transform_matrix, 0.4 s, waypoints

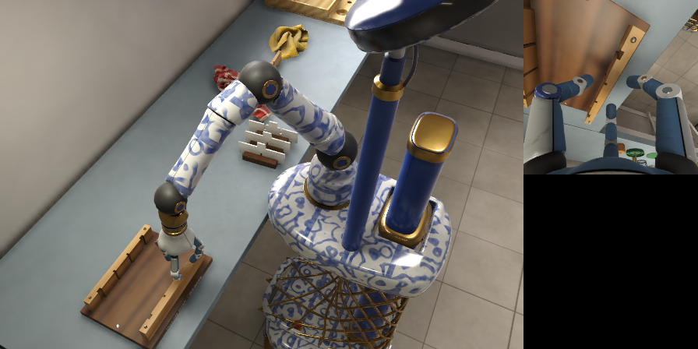R 314 413 115, 0 8 -100, -100 9 0, 54, tips 0 -37 146, 29 18 146, -29 18 146. Base. Camera -184 900 1232, 30 -58 -76, -89 -46 -1
matrix: -0.091 -0.996 0.004 0.314 -0.992 0.091 0.084 0.413 -0.084 0.004 -0.996 0.115; gripper: 0.054; thumb: 0.000 -0.037 0.146; index: 0.029 0.018 0.146; middle: -0.029 0.018 0.146
base: 0.000 0.000 0.000

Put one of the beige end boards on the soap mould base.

matrix: -0.451 -0.892 0.029 0.347 -0.891 0.452 0.031 0.260 -0.041 -0.012 -0.999 0.118; gripper: 0.056; index: 0.031 0.018 0.146; middle: -0.031 0.018 0.146
